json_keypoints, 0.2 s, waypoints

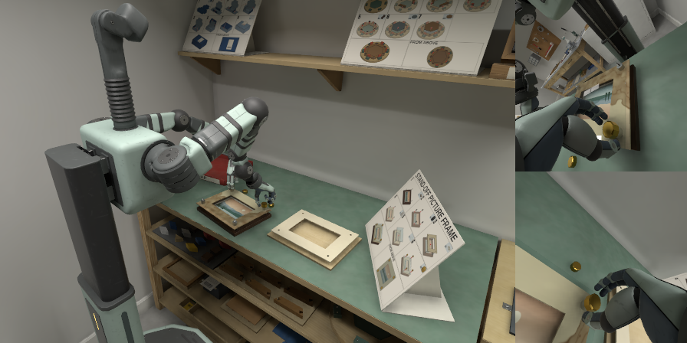R 505 -141 931, 0 1 -100, 94 -34 -1, 36, tips 12 15 104, 20 64 106, 5 64 105, -8 34 55. L 523 72 931, 1 0 -100, 77 64 0, 36, tips 13 -15 104, 20 -63 105, 6 -64 105, -9 -34 55. Base. Camera -343 -886 1617, 66 61 -43, 68 -74 -1
{"right": {"points": [504.9, -142.4, 1051.1, 478.2, -131.5, 931.3, 530.9, -150.9, 930.9], "thumb": [12.4, 15.0, 104.3], "index": [20.4, 63.7, 105.7], "middle": [5.1, 63.7, 105.1], "ring": [-8.3, 33.9, 55.2]}, "left": {"points": [522.3, 72.3, 1050.9, 544.6, 89.7, 931.0, 501.7, 54.3, 930.8], "thumb": [12.5, -15.2, 104.4], "index": [19.9, -63.0, 105.2], "middle": [5.6, -63.8, 104.9], "ring": [-8.7, -34.0, 55.2]}, "base": [0.0, 0.0, 0.000]}

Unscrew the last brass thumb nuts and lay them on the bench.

{"right": {"points": [504.2, -140.9, 1050.3, 483.4, -121.8, 930.4, 524.5, -159.7, 930.3], "thumb": [12.5, 14.9, 104.3], "index": [20.4, 63.8, 105.7], "middle": [5.1, 63.0, 105.0], "ring": [-8.3, 34.1, 55.5]}, "left": {"points": [522.6, 71.8, 1050.5, 549.9, 80.6, 930.7, 496.7, 63.8, 930.4], "thumb": [12.5, -15.4, 104.4], "index": [19.9, -63.0, 104.9], "middle": [5.6, -63.7, 105.0], "ring": [-8.7, -34.0, 55.3]}, "base": [0.0, -0.1, 0.000]}
